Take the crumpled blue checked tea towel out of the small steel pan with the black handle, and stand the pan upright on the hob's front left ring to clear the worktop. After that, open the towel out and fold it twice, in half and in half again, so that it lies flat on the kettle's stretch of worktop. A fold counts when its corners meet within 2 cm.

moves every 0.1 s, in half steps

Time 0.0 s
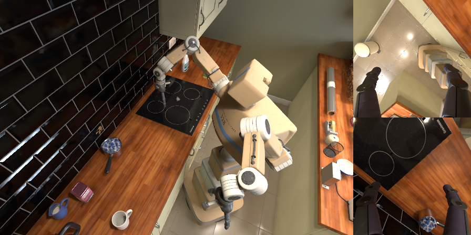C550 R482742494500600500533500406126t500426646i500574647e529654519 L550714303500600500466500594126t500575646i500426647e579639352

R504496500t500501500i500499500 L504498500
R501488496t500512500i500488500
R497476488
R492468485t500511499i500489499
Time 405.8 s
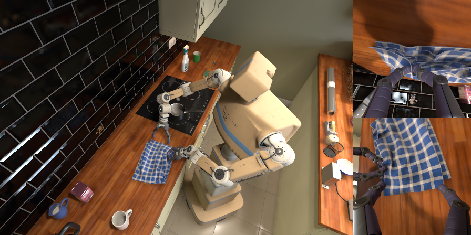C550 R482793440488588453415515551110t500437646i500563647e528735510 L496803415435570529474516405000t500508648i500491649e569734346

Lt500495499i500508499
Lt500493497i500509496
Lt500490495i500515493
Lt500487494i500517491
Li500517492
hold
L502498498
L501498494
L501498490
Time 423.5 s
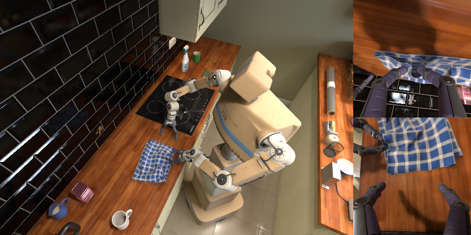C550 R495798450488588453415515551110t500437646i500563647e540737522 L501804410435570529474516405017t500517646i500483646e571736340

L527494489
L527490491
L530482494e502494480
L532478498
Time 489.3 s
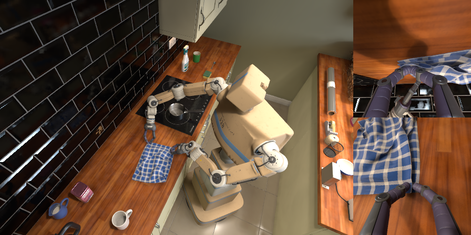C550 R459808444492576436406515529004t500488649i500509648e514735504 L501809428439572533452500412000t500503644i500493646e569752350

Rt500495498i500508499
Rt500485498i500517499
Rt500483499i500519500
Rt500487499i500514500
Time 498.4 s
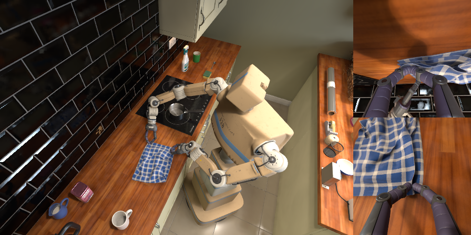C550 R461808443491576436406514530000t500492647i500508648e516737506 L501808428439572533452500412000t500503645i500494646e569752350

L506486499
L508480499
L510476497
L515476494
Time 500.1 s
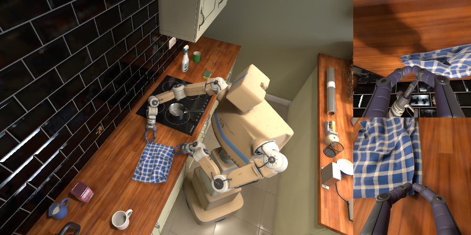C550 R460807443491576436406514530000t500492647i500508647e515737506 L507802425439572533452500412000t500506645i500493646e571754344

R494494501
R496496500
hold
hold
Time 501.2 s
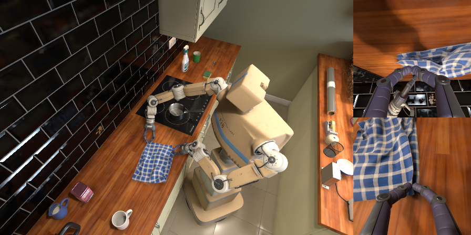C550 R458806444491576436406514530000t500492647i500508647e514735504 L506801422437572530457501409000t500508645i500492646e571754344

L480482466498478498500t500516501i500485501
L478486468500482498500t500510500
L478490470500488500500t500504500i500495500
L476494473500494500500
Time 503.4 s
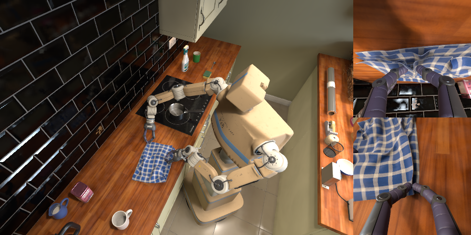C550 R458807444491576436406514530000t500492647i500508647e514735504 L494805410435573521470500405015t500516646i500484647e570752343

L503498496t500495500i500506500
L501500496t500495500i500506500
Lt500495500i500506500
L502498498t500495500i500506500
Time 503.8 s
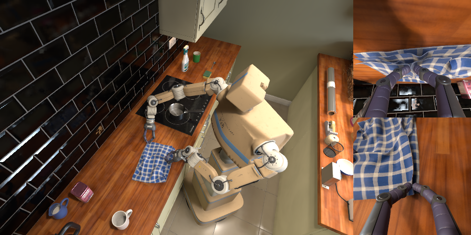C550 R458807444491576436406514530000t500492647i500508647e514735504 L493806409435573521470500405003t500510646i500491647e570752343

Lt500495500i500506500
Lt500495500i500507499
Lt500494500i500508499
Lt500495499i500504498
Lt500487494i500519491
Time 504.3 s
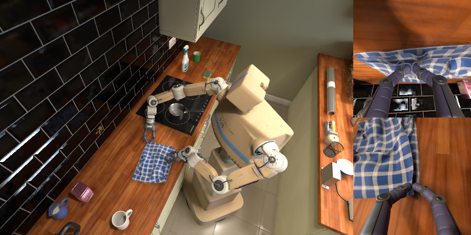C550 R458807444491576436406514530000t500492647i500508647e514735504 L493806409435573521470500405000t500507648i500491649e570752343

Lt500478487i500533480
Lt500471482i500542471
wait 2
L503496496
L503494492
L501494490
L501496490
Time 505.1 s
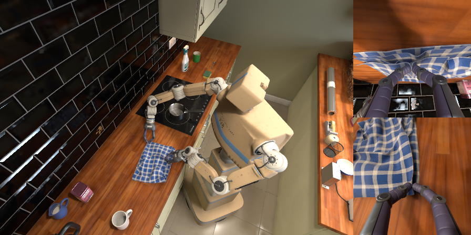C550 R458807444491576436406514530000t500492647i500508647e514735504 L493805408435573521470500405000t500507647i500492648e570752342

L501498490
L501498490
L499496488
L501496490
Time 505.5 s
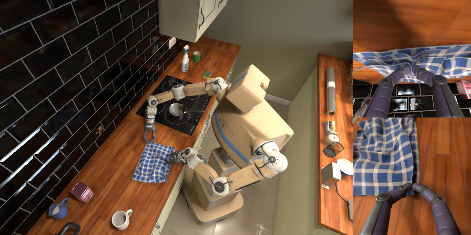C550 R458807444491576436406514530000t500492647i500508647e514735504 L493805406435573521470500405000t500507647i500492648e570752340

L501496494
hold
hold
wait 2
L504498501
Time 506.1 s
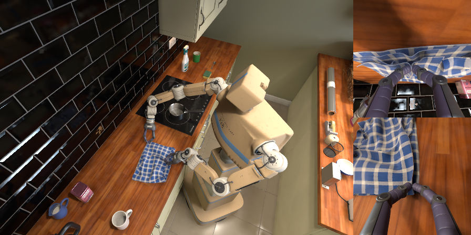C550 R458807444491576436406514530000t500492647i500508647e514735504 L492805406435573521470500405000t500507647i500492648e570752340

L505500505
L505500507
L505500507
hold
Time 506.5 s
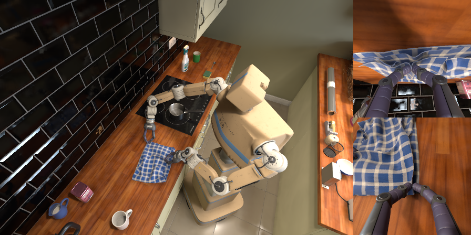C550 R458807444491576436406514530000t500492647i500508647e514735504 L493806407435573521470500405000t500507647i500492648e570752341

hold
L504496500
hold
Lt500472483i500541472
Lt500481488i500531481
Lt500498496i500509493
Lt500510499i500492498
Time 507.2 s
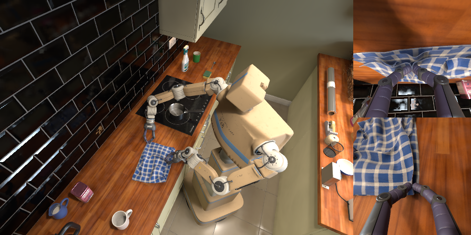C550 R458807444491576436406514530000t500492647i500508647e514735504 L493806407435573521470500405000t500508646i500492647e570752341

Lt500511500i500489499
Lt500512500i500487500
Lt500505500i500493500
Lt500501500i500498500
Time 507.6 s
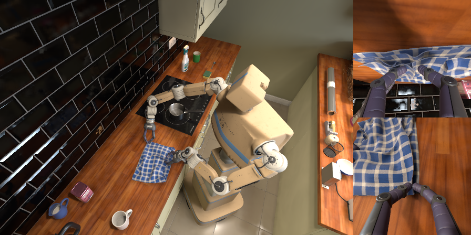C550 R458807444491576436406514530000t500492647i500508647e514735504 L493806407435573521470500405021t500519646i500481646e570752341

hold
L503496496
hold
L501490494
L501484494
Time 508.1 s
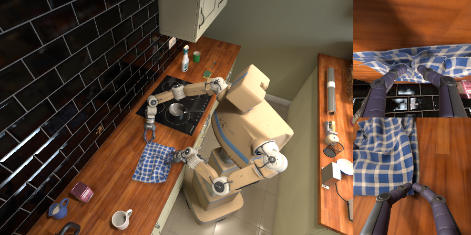C550 R458807444491576436406514530000t500492647i500508647e514735504 L493805407435573521470500405021t500519646i500482646e570752341

L501478496
L502476498
L502480498
hold
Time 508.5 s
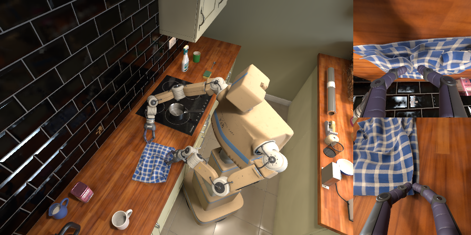C550 R458807444491576436406514530000t500492647i500508647e514735504 L493801406435573521470500405021t500519646i500482646e570752340

hold
hold
L515494510500506502500
L527490519500514502500
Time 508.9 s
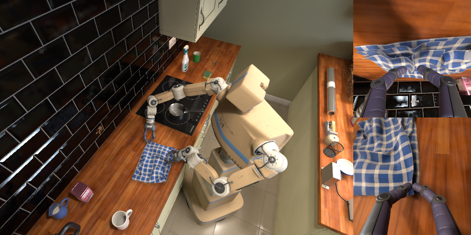C550 R458807444491576436406514530000t500492647i500508647e514735504 L494801408435573523467500405021t500519646i500482646e570752340

L531488522500518502500
L531488522500518502500
L531490522500516500500
L529492523500516500500
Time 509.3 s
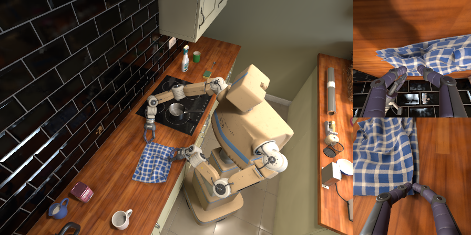C550 R458807444491576436406514530000t500492647i500508647e514735504 L500799413438572530456500410021t500519646i500482646e571753338

L529496527
L531502526502506500500
L532504528
L531508526
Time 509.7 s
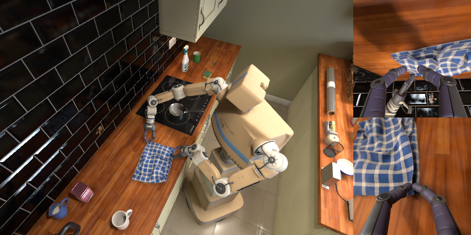C550 R458806444491576436406514530000t500492647i500508647e514735504 L506800419439572533452501412021t500519646i500482646e572754340

L530510529
L530510529
L530508529
L527508525
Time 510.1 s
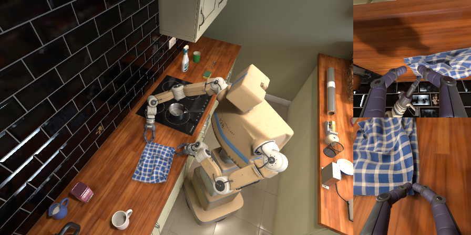C550 R458807444491576436406514530000t500492647i500508647e514735504 L512802425439572533452501412021t500519646i500482646e573756343

L518504514
hold
hold
hold
L506496517t500495500i500504500
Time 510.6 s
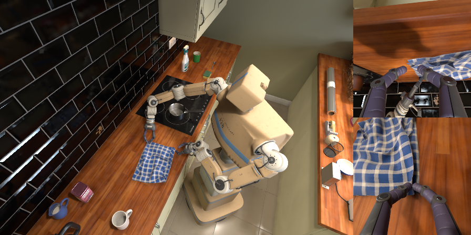C550 R458807443491576436406514530000t500492647i500508647e514735504 L513803426439572533452501412021t500519646i500482646e573756344

L510494535
L511492541t500495500i500504500
L510494535t500495500i500504500
L507496521t500495500i500504500
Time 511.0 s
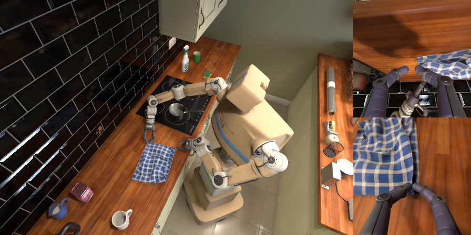C550 R458807444491576436406514530000t500492647i500508647e514735504 L515802433439572533452501412011t500513646i500486646e572756350

L505496505t500495500i500504500
Lt500495500i500504500
Lt500495500i500504500
L500500498i500504500
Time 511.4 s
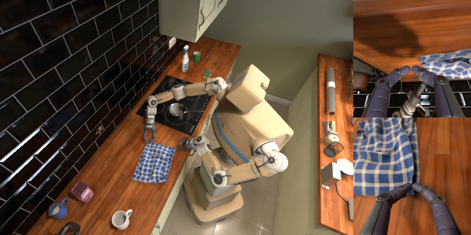C550 R458806443491576436406514530000t500492647i500508647e514735504 L515802434439572533452501412000t500507646i500490646e572756351

L489510495i500505500
L479520493i500505500
L477526491t500493497i500509496
L483522492t500495498i500506497
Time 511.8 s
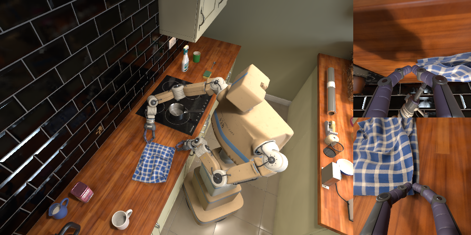C550 R458807444491576436406514530000t500492647i500508647e514735504 L511806433439572533452501412000t500506647i500493647e571755352

L491518495500500502500
L498514498
L500506498
L502504498t500487494i500518491
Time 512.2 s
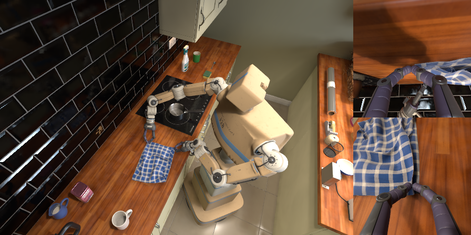C550 R458806443491576436406514530000t500492647i500508647e514735504 L509809433439572533452500412000t500505646i500492647e571754352

Lt500478488i500530482
Lt500475484i500536476
hold
L504502501t500476485e488488503
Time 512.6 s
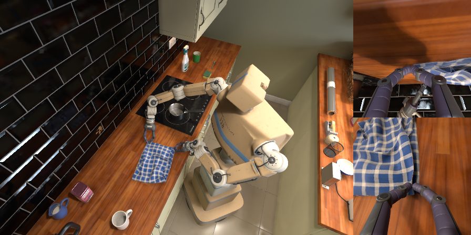C550 R458807443491576436406514530000t500492647i500508647e514735504 L509809433439572533452500412000t500503645i500493646e571754352

Le480478504
Le480478504
L498504500
L492504501
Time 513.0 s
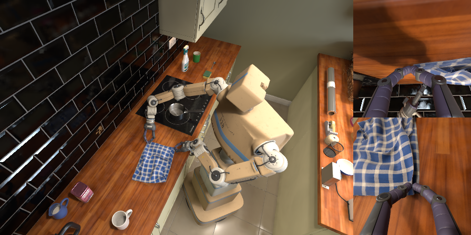C550 R458807443491576436406514530000t500492647i500508647e514735504 L509809433439571533452500412000t500503645i500493646e567751352

L488504499
L484504498
L483504496
L485504496
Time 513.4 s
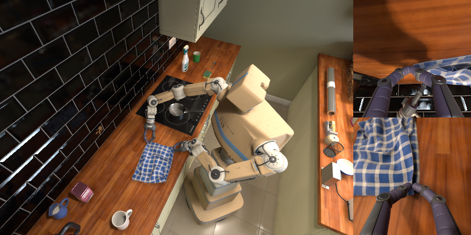C550 R458806444491576436406514530000t500492647i500508647e514735504 L506809434439572534452501412000t500502645i500493646e567750354

hold
hold
hold
L497506490
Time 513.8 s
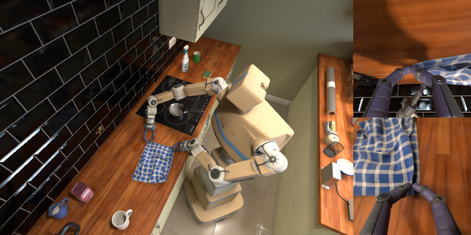C550 R458806443491576436406514530000t500492647i500508647e514735504 L505809433439572534452501412000t500502645i500493646e567750354

L494506487
L492506483
L494504485
L499502490
